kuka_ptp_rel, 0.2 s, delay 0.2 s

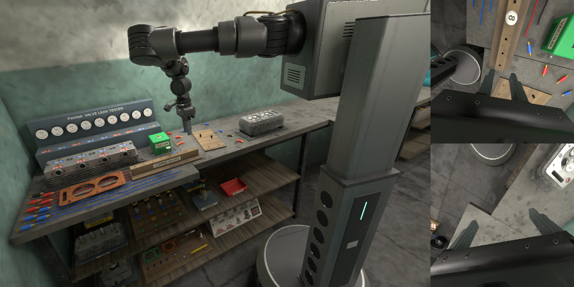R joints 123 35 -127 123 -62 14 -158, 450 -260 1103, 0 0 -100, 48 88 0, 110. L joints 98 80 -122 114 -69 -6 47, 339 519 943, -4 -1 -100, 97 25 -4, 32. Torso joints 838. Base. Camera -598 597 1341, 87 -19 -45, -24 -97 -6

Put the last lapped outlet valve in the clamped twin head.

R: PTP_REL {A1 -0.12, A2 0.00, A3 -0.08, A4 -0.31, A5 0.02, A6 0.06, A7 -0.30}
L: PTP_REL {A1 -1.01, A2 2.71, A3 0.84, A4 -5.35, A5 0.47, A6 1.45, A7 -7.69}
